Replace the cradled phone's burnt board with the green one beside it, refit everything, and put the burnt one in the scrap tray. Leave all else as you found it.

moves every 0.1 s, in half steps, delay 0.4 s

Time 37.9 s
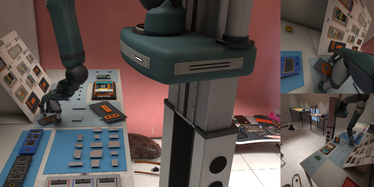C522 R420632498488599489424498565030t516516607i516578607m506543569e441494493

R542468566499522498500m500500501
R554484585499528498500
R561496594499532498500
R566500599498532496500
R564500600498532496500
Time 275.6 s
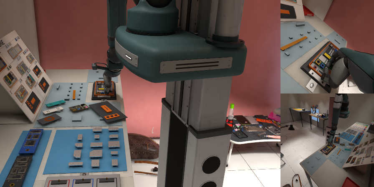C522 R466630562490599492483507598000t518535607i519555608m507544564e482488533

R499502503501504502500
R499504503
R500504500
hold
hold
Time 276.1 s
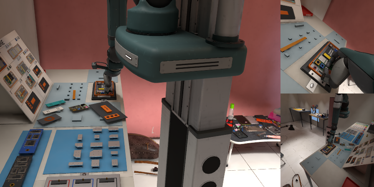C522 R466629562488599491485507599000t518534607i519555608m507544564e482488533

hold
hold
Rt500503499i501497499
Rt500501500i500499500
Rt500499500i500501500
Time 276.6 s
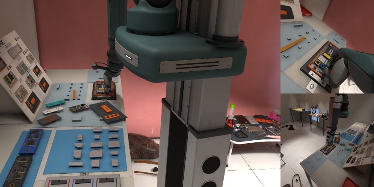C522 R466630562487599492485507599000t518534607i519555608m507544564e482489533

Rt500496501i499504500
Rt500495500i499505499
Rt500498500i499506500m500499504
Rt500500499m500499505
hold
